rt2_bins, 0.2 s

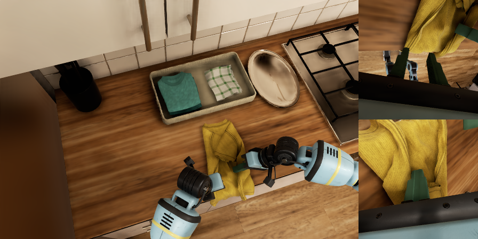R 640 36 943, 10 60 -79, 14 78 61, 0. L 593 149 976, -2 -39 -92, -4 -92 39, 34. Base. Camera 448 320 1944, 40 -13 -91, -29 -96 1

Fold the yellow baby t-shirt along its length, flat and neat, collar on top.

0 128 128 124 128 128 128 255 124 132 127 134 128 117 176 128 128 128
